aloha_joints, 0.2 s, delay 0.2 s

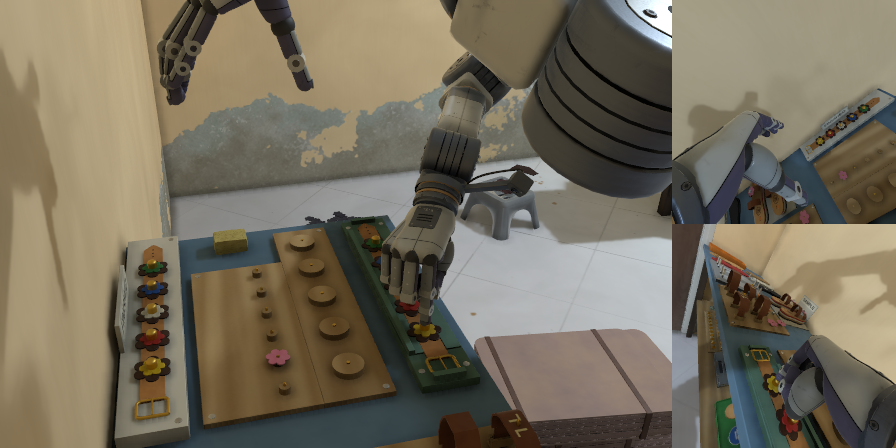R joints 31 47 -67 122 33 -33 21, 406 -15 32, 12 34 -93, 55 76 35, 0, tips 21 44 80, 17 49 125, 6 44 75, -10 40 66, -22 39 60. L joints 94 19 -69 89 59 -97 63, 610 27 356, 0 0 -100, -100 0 0, 96, tips 15 12 123, 21 -106 124, 4 -106 125, -13 -107 122, -28 -104 102. Torso joints 706. Base. Camera 608 659 546, -12 -87 -48, -99 14 -1
[1.640, 0.331, -1.207, 1.562, 1.023, -1.699, 1.093, 1.00, 0.015, 0.012, 0.123, 0.021, -0.106, 0.124, 0.004, -0.106, 0.125, -0.013, -0.107, 0.122, -0.028, -0.104, 0.102, 0.539, 0.812, -1.173, 2.136, 0.584, -0.583, 0.363, 0.00, 0.021, 0.044, 0.080, 0.017, 0.049, 0.125, 0.006, 0.044, 0.075, -0.010, 0.040, 0.066, -0.022, 0.039, 0.060, 0.706, 0.000, 0.000, 0.000]

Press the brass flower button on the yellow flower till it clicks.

[1.640, 0.329, -1.208, 1.554, 1.023, -1.696, 1.089, 1.00, 0.015, 0.012, 0.123, 0.021, -0.106, 0.124, 0.004, -0.106, 0.125, -0.013, -0.107, 0.122, -0.028, -0.104, 0.102, 0.534, 0.807, -1.181, 2.115, 0.583, -0.578, 0.356, 0.00, 0.022, 0.044, 0.080, 0.017, 0.048, 0.125, 0.006, 0.044, 0.075, -0.010, 0.040, 0.067, -0.022, 0.039, 0.060, 0.705, 0.000, 0.000, 0.000]
